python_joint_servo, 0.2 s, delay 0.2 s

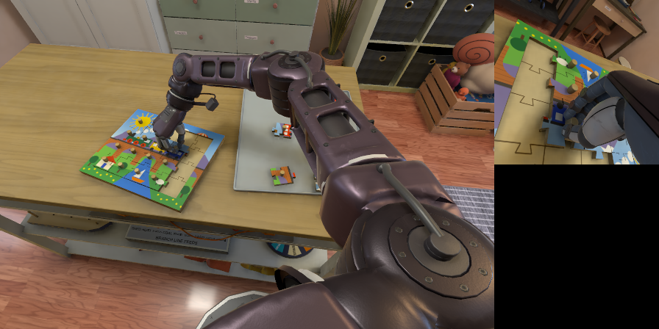R joints 80 32 -98 58 129 -68 -85, 550 -117 30, -2 2 -100, -16 99 2, 5, tips 13 30 104, 20 46 105, 5 48 105, -9 35 50, -18 34 46. Torso joints 617. Base. Head -34 55. Camera 111 -43 527, 47 -32 -82, -57 -82 0
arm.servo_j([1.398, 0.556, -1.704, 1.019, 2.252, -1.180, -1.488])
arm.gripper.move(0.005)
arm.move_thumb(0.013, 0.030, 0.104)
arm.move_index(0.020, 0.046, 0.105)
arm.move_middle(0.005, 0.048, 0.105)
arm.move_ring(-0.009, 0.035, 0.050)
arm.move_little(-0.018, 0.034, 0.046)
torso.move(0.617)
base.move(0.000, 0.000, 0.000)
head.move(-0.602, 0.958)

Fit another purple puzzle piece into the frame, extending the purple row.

arm.servo_j([1.405, 0.558, -1.713, 1.023, 2.258, -1.178, -1.488])
arm.move_thumb(0.013, 0.029, 0.104)
arm.move_index(0.020, 0.047, 0.105)
arm.move_middle(0.005, 0.049, 0.105)
arm.move_little(-0.017, 0.034, 0.046)
